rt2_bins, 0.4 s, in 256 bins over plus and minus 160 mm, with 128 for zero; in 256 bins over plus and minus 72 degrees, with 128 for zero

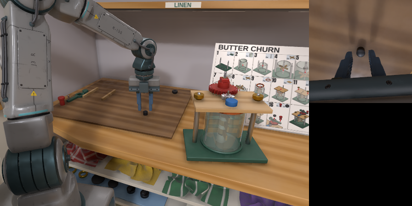R 443 -162 42, 0 0 -100, 16 -99 0, 31. Base. Camera -259 -333 390, 89 17 -42, 19 -98 0

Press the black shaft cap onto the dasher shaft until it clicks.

0 128 128 117 128 128 128 184 128 128 128
